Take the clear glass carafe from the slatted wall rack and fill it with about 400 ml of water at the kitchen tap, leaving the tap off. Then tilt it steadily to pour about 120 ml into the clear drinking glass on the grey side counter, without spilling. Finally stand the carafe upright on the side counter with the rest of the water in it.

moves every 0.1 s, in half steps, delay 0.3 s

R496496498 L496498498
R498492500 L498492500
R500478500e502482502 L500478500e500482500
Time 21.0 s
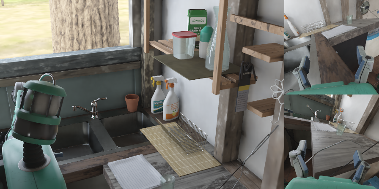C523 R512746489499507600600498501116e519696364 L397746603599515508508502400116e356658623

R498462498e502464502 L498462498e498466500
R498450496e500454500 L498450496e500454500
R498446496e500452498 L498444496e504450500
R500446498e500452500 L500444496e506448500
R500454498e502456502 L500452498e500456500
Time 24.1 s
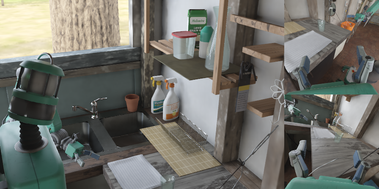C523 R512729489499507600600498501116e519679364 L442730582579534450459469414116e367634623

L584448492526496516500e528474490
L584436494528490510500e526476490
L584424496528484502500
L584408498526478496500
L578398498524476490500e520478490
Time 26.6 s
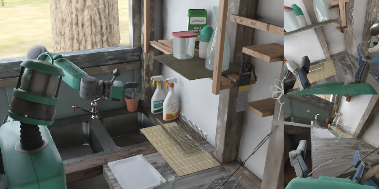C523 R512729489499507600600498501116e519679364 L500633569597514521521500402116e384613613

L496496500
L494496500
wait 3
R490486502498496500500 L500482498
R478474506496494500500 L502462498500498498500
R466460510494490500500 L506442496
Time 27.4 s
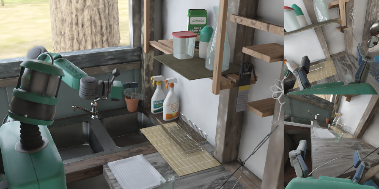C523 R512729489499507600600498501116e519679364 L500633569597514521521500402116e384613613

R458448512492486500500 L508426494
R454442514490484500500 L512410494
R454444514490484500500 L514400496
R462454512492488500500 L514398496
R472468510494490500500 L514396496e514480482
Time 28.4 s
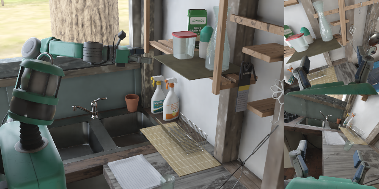C523 R498712494482518597598499519116e521668365 L507593567597514522522500402116e384601602

R496498500 L544436504
L536452506
L524466504
L508480502
hold
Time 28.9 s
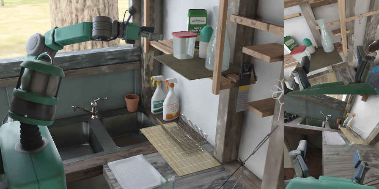C523 R498712494482518597598499519116e521668365 L518572568597514522522500402116e393593593

L494496502
hold
hold
hold
R494496502
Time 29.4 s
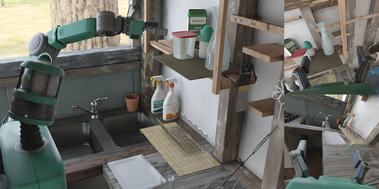C523 R498712493482518597598499519116e521668365 L520568568597514522522500402116e396592590

R492494502 L494498502
hold
hold
R496496502 L496498502
hold
B502501500
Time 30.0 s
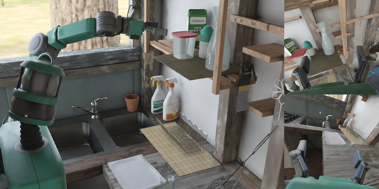C523 R497711494482518597598499519116e521668365 L520569568597514522522500402116e396593591

B510503498
B524507496
B538511493
B548515491
B553517490
B555517490
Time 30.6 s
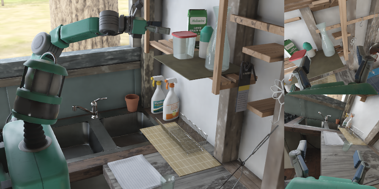C523 R502711496483517597598499518116e524668367 L525568570597513521521500402116e401593594

R490494502500500500500 B551515491
B543512493
R492496494 B530508495
B516504497
hold
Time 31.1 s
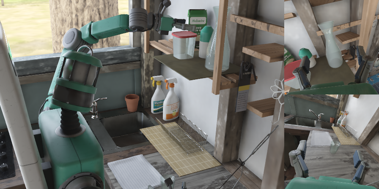C523 R526711515486518597599500515116e542668383 L552569589597514518518499402116e426593614

hold
hold
hold
hold
hold
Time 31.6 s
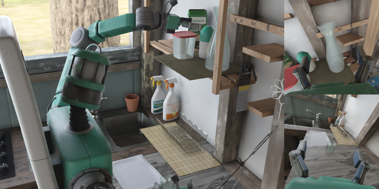C523 R530711517486518598599500514116e547668387 L556568590598513517517500401116e434592619

hold
hold
hold
L498498502500500500464
L508498504
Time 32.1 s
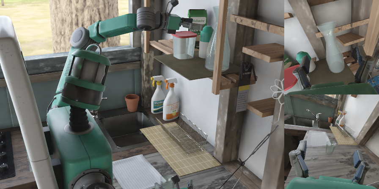C523 R530711517486518598599500514116e547668387 L557569590598514517517500401116e434593619

L518498504
L530498508
L540498512
L552500512
L558500512
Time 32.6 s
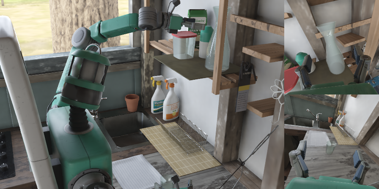C523 R530711517487518598599500514116e547668387 L560569591598514517517500401097e436593618

L560500514
L558498514
L550498512
L542498510
L530498510
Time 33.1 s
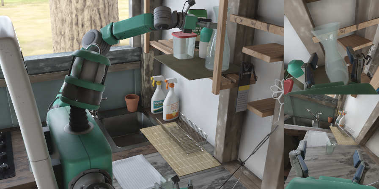C523 R531711517487518598599500514116e547668387 L576569595598514517517500401080e448594614

L520498508
L508496506
hold
hold
L492496500500500500460
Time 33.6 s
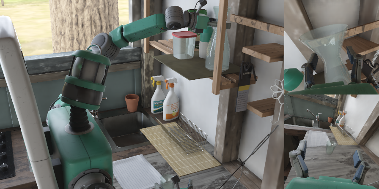C523 R531711517486518598599500514116e547668387 L586570597598514517517500401080e458597609

L494496500500500500460
L496498502500500500460
L496498502
L496498502500500500460
L494496502500500500460
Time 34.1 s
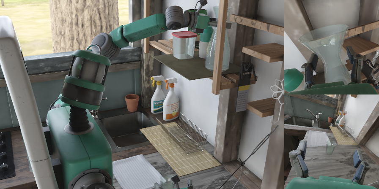C523 R531711517486518598599500514116e547668387 L586569597598514517517500401080e459597609

hold
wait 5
L492496502
L492494502
hold
hold
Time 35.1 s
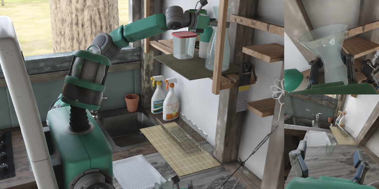C523 R531711517486518598599500514116e547668387 L586570597598514517517500401036e459597609

hold
L492486500
L488476498
L478466494
L460462490
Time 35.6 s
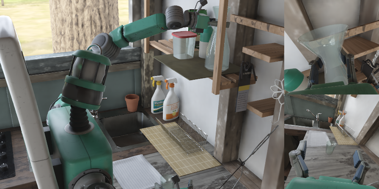C523 R531711517486518598599500514116e547668387 L586569597597514517517500401036e458597609

L430472480
L400484470
L386492468
L386494468
L392494468
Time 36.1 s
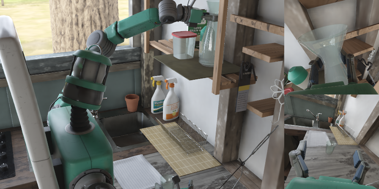C523 R531712517486517598599500514116e547668387 L576563593598514517517500401036e453594609

L396496466
L396496464e452508530
L392496466e470522540
L392502478e474528544
L394510492500498500500e478534548
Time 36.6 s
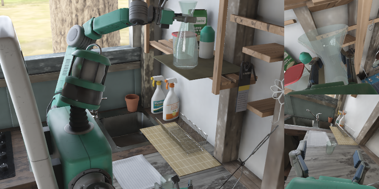C523 R531711517486518598599500514116e547668387 L547562584598514517517500401036e431590616

L406526522500492500500e476542552
L424544554498486500500e464544552
L448556576498484500500
L464558588500484500500
L472562592500482502500
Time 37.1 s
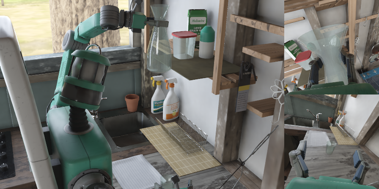C523 R530711517486518598599500514116e547668387 L520567582597514521521501402036e422597628

L472562590498482502500
L472560586498482502500
L472558586500482500500
L472558584500484500500
L472560584498484502500
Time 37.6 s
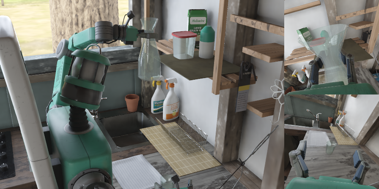C523 R530711517486518597599500514116e547668387 L512584606593514535536500407036e410611641

L474560586498482502500
L474558584500482500500
L472560580500482500500
L468562578498480502500
L466564578498478502500
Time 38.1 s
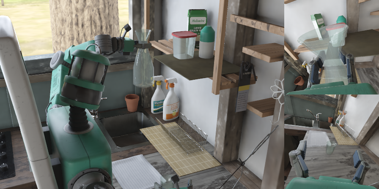C523 R530711517486518597599500514116e547668387 L505602630586514550550500413036e400629650

L466564574500476500500
L464566570500474500500
L462568568498472500500
L460570566498470500500
L458572564498468502500
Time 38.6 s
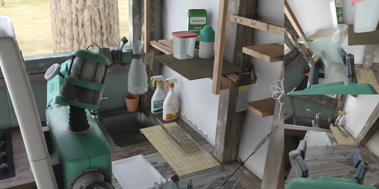C523 R530711518487518597599500514116e547668387 L496620653574513566566500425036e390647654

L456574560500466502500
L454574556500466500500
L452576552498464500500
L450576548498464500500
L450576546498462500500
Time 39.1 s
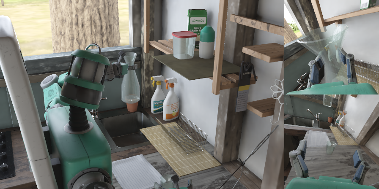C523 R530711518487518597599500514116e547668387 L485641672552513584585500448036e383662653

L450576546498462500500
L450574546500462500500
L448574544500464500500
L440574538498466500500
L430572532498468500500
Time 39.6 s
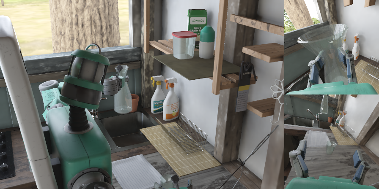C523 R530711518487518597599500514116e547668387 L474662685524514596597500476036e380669652

L422566522498472500500
L414560514498476500500
L406550502498484500500
L400542492500490500500e422550446
L396536484500494500500e414546432
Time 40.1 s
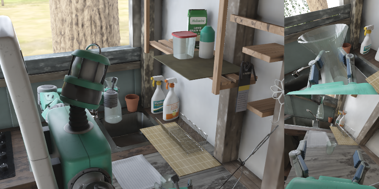C523 R530711518487518597599500514116e547668387 L454685696492514599600500509036e375673649

L396530478
L398526476
L398526476e416518402
L404526478e426494408
L416520480e440486418
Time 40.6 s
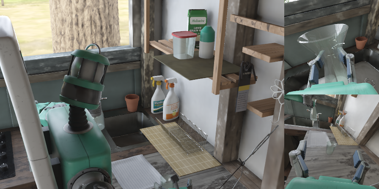C523 R530711518486518597599500514116e547668387 L427697694485514598599500515036e354686633

L436514484
L456510488
L476502492
hold
hold
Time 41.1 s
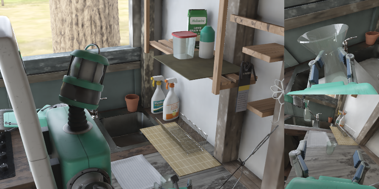C523 R530711518487518597599500514116e547668387 L405704689485514598599500515036e335687608

hold
hold
hold
L502494494
L504494492
hold
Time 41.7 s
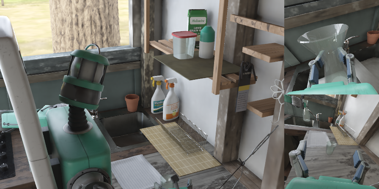C523 R530711518487518597599500514116e547668387 L403704689485514598599500516036e333687605

hold
L498498496
L498512496
L496530498e502486512
L494554502498500500500e506476524
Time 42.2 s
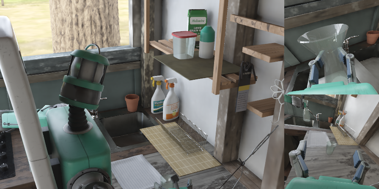C523 R530711518487518597599500514116e547668387 L404704688485514598599500516036e333687605

L492574504e510492522
L490590504496500500500e512516514
L490598504e516526514
L492592502
L494582502
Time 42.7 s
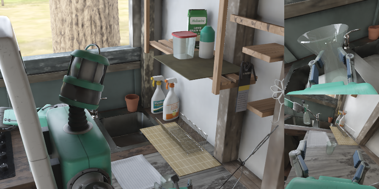C523 R530711518487518597599500514116e547668387 L403719690485514598599500516036e335685609

L494570506496500500500
L494556514
L490534530
L488514544
L486500550
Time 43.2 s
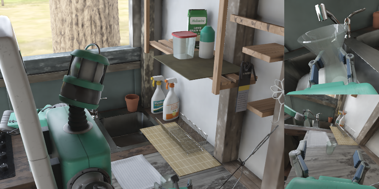C523 R530711518487518597599500514116e547668387 L401743692485515598599500516036e339693612

L486496550
L488500542
L492504528
L496504512
L500504500
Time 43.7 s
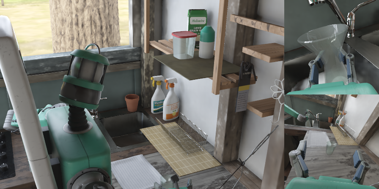C523 R530711518487518597599500514116e547668387 L398748705485516598599500516036e343694617

L500500496
hold
hold
L498498498500500500540
L498498496500500500540
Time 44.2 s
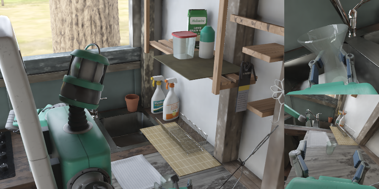C523 R530711518487518597599500514116e547668387 L397750708485516598599500516036e344695619

L498498496500500500540
L498498498500500500540
L498496498500500500539
hold
hold
hold
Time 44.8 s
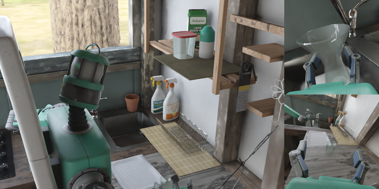C523 R530711518487518597599500514116e547668387 L397750708485515598599500516076e344695619

L500496496
L502494486
L502490472
L504486454
L508482442502500500471
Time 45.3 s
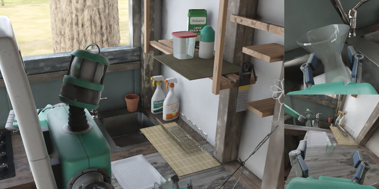C523 R530711518487518597599500514116e547668387 L397750708485515598599500515084e344695619

L520474436498504506500
L534468438492508512500
L544468460486510518500
L548470484482512522500
L550470500480514524500
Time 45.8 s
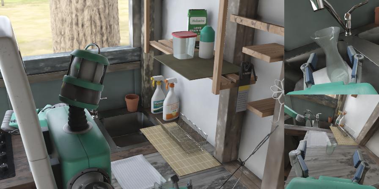C523 R530711518487518597599500514116e547668387 L401746695486517598599504513077e341694614

L550470504480514524500
L546470504480516524500
L542470508480516524500
L538470512482518524500
L534470518482520524500
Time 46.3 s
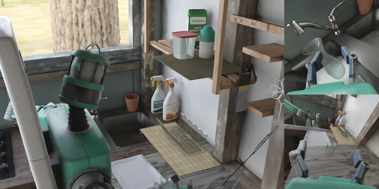C523 R530711518487518597599500514116e547668387 L413739692492530595597523501055e343685622

L526470524482520524500
L522470528484520522500
L518470532486522522500
L516470534486524522500
L512470538484524520500
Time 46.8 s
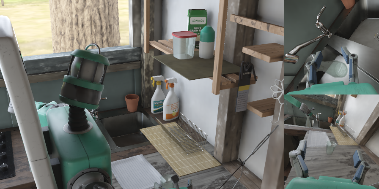C523 R530711518487518597599500514116e547668387 L423731698500547588586544476055e346676628

L510470538484524520500
L510470538486524522500
L510470538486524522500
L512470540486524520500
L510470540486524520500
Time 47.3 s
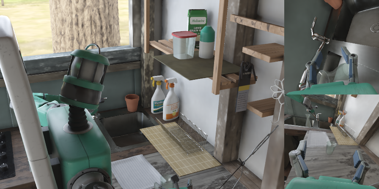C523 R530711518487518597599500514116e547668387 L427725707507559580571554454055e348670631

L510472538486524522500
L510472538486524522500
L510470538486524520500
L510470538486524520500
L510472540486524522500
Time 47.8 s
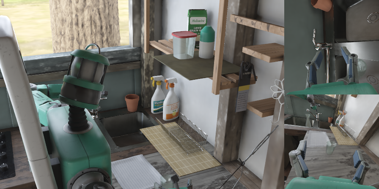C523 R530711518487518597599500514116e547668387 L431718720511573568544557431055e353665636

L510476542486524522500
L510484544486526520500
L510494550488526520500
L508504556488526520500
L508514558490526518500
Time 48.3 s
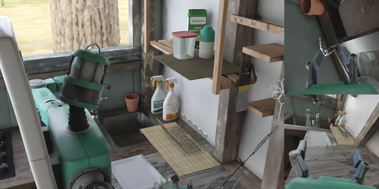C523 R530711518487518597599500514116e547668387 L433712730510583555518553417055e364664644

L508526554492522514500
L506534546496516510500
L502534532498510506500
L500528518
L498520508
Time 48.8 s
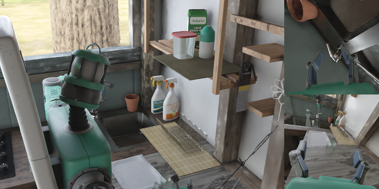C523 R530711518487518597599500514116e547668387 L436717747508590542488542410055e383664653

L498514504
hold
hold
hold
L498496496502500500460
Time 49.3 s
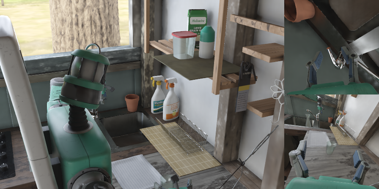C523 R530711518487518597599500514116e547668387 L437724752507591541485542410055e391666655

L498496496502500500460
L498496496500500500460
hold
hold
L500494496500498500460
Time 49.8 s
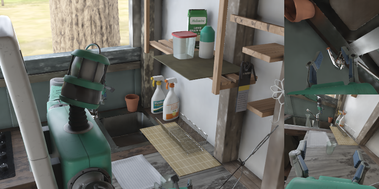C523 R530711518487518597599500514116e547668387 L437724752507591542485542411055e391666655

L500494496500498500483
hold
hold
hold
hold
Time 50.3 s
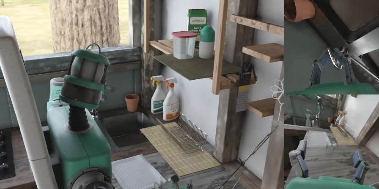C523 R530711518487518597599500514116e547668387 L437724752507591542485542411013e391666655

hold
L490486494498504486500
L484476496496504470500
L476468496494502462500
L474468496494502462500
L472470496496500464500
